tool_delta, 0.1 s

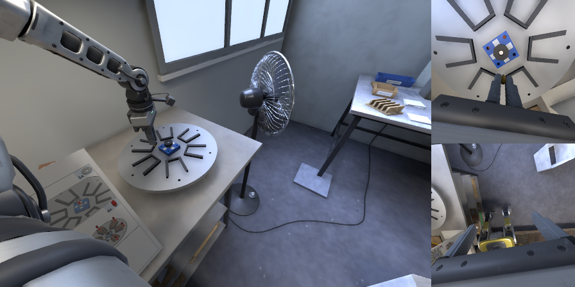R 289 65 141, 0 100 0, 88 0 -47, 110. L -219 352 432, 0 100 -1, 13 -1 -99, 10. Base. Head 28 41. Camera 1351, 0 65 76, 100 0 0

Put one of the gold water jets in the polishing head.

R500500500 L516486511501501500490 B500500500 E499500
